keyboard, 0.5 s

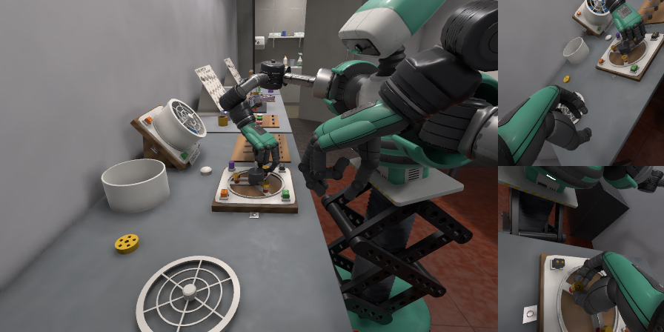R 44 332 681, 0 100 1, 80 0 -60, 12, tips 13 33 123, 24 62 125, 6 60 124, -10 40 60, -21 40 55. L 124 188 315, 0 100 1, 87 0 -49, 24, tips 15 -27 124, 24 -67 125, 6 -66 125, -10 -41 66, -21 -39 60. Camera 1237, -1 43 90, 100 1 0

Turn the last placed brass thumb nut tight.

R> e33 x12 thumb 2 0 0 middle 0 -1 0 ring 0 1 -4 little -1 1 -3
